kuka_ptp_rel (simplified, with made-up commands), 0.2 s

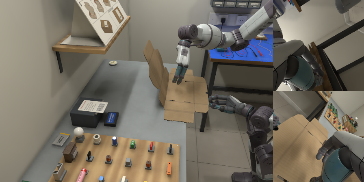R joints 39 32 -32 113 61 -73 -50, 586 -57 851, 23 4 -97, 4 100 5, 52, tips 21 22 153, 30 94 154, 6 94 154. L joints -10 30 -32 117 16 10 -96, 409 40 766, 100 -4 -7, 4 100 -1, 0, tips 20 -51 152, 30 -65 154, 6 -63 154. Torso joints 513. Base. Camera 626 1035 1467, 14 -82 -55, -99 -17 -1

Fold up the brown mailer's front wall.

R: PTP_REL {A1 0.02, A2 -0.82, A3 -1.09, A4 -1.47, A5 -1.59, A6 0.86, A7 -0.58}
R: GRIP(51.9)
